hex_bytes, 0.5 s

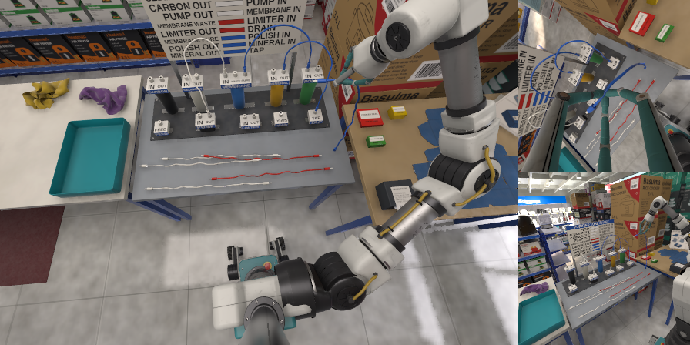R 245 500 488, -4 88 47, 3 47 -88, 0, tips 0 -5 199, 5 4 199, -2 5 200. Base. Camera 1738, 0 93 36, 100 0 0

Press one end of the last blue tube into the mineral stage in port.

6F27CB8AF7C67EE82BD96800800800800800800800800800800800800
